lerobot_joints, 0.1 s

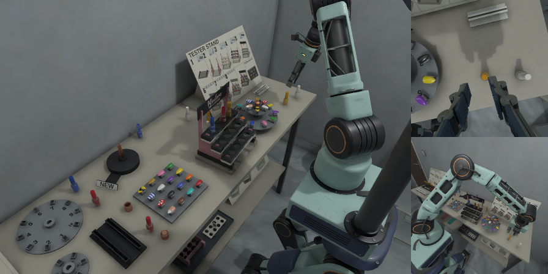R joints 35 39 -35 90 42 57 -87, 375 -458 139, 24 2 -97, 2 -100 -1, 33. Torso joints 313. Base. Camera -21 687 796, 46 -60 -65, -79 -61 0
{"j1.pos": 35.3, "j2.pos": 39.4, "j3.pos": -34.6, "j4.pos": 90.2, "j5.pos": 41.5, "j6.pos": 57.3, "j7.pos": -87.1, "grip.pos": 24, "t1.pos": 313.1, "forward.pos": 0.0, "left.pos": 0.0, "turn_left.pos": 0.0}

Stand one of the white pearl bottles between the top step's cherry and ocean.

{"j1.pos": 41.2, "j2.pos": 45.5, "j3.pos": -33.1, "j4.pos": 82.0, "j5.pos": 42.8, "j6.pos": 59.5, "j7.pos": -88.1, "grip.pos": 24, "t1.pos": 313.2, "forward.pos": -0.2, "left.pos": 0.2, "turn_left.pos": 0.0}
